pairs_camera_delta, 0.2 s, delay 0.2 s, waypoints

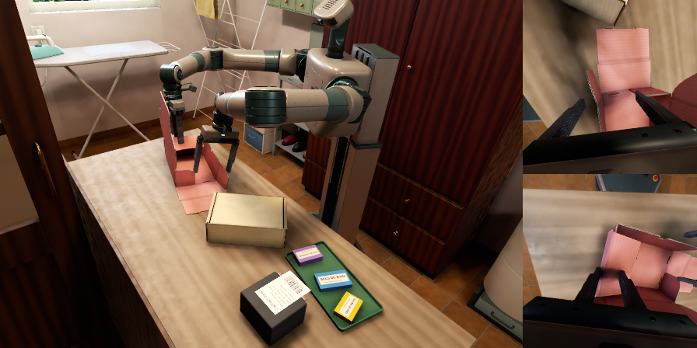R -339 -145 1420, 2 91 42, 46 36 -81, 43. L -183 -20 1295, -25 85 46, -87 1 -49, 119. Base. Camera 767, 6 -83 -55

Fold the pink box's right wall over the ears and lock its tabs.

R: position x=-1 y=+1 z=+1 rotation rx=+0.1 ry=-0.2 rz=-0.1 grip=-1 | L: position x=-12 y=+3 z=-4 rotation rx=+0.1 ry=+0.4 rz=-0.6 grip=-20 | base forward=+0 left=+0 turn_left=+0.0
